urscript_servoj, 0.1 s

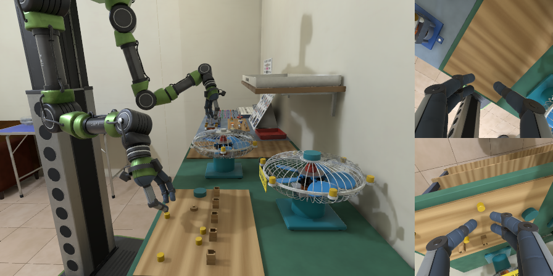R joints 17 -7 103 -21 -69 -99, 489 -336 60, 35 22 -91, -9 97 20, 22, tips 0 -20 145, 12 19 147, -12 19 146. L joints 30 5 113 41 -104 116, 466 360 183, 0 0 -100, 65 -76 0, 32, tips 0 25 145, 12 -24 146, -12 -24 146. Torso joints 713. Base. Camera 764 -911 407, -24 94 -25, 97 24 -3
servoj([0.2902, -0.1215, 1.8035, -0.3722, -1.2101, -1.7333]) # right
rq_move(210) # right
set_thumb([0.000, -0.020, 0.145]) # right
set_index([0.012, 0.019, 0.147]) # right
set_middle([-0.012, 0.019, 0.146]) # right
servoj([0.5190, 0.0792, 1.9688, 0.7090, -1.8149, 2.0234]) # left
rq_move(190) # left
set_thumb([0.000, 0.025, 0.145]) # left
set_index([0.012, -0.024, 0.146]) # left
set_middle([-0.012, -0.024, 0.146]) # left
set_torso([0.713])
set_base([0.000, 0.000, 0.0000])

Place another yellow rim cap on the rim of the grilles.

servoj([0.2883, -0.1207, 1.7547, -0.3799, -1.1662, -1.7126]) # right
rq_move(211) # right
set_thumb([0.000, -0.021, 0.145]) # right
rq_move(189) # left
set_base([0.000, 0.000, 0.0001])
